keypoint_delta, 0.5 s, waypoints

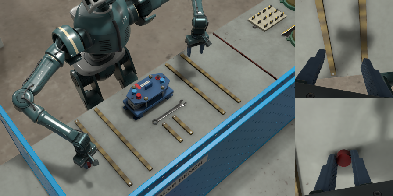R -284 1532 777, 0 100 0, -57 0 -82, 24. L 249 1372 1349, 0 100 0, -94 0 -34, 60. Base. Camera 2364, 0 80 61, 100 0 0

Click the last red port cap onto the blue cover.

R506477508487500480514500519 L500500500500500500500500500
